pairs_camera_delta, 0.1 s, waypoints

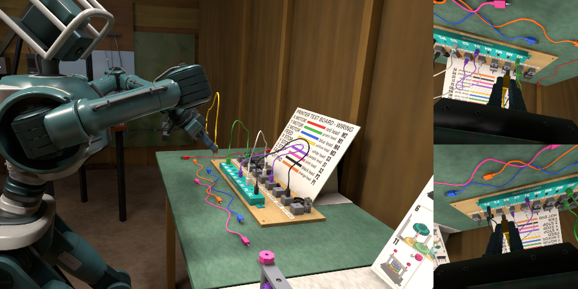R -12 9 1085, 66 66 36, -26 -25 93, 13. L -49 -42 1277, 66 66 36, -26 -25 93, 13. Base. Camera 467, 3 -97 -25

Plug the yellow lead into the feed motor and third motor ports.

R: position x=+1 y=+0 z=-1 rotation rx=-0.2 ry=-0.1 rz=-0.1 grip=-13 | L: position x=+0 y=+1 z=-1 rotation rx=+0.1 ry=+0.0 rz=+0.2 grip=-13 | base forward=+0 left=+0 turn_left=+0.0
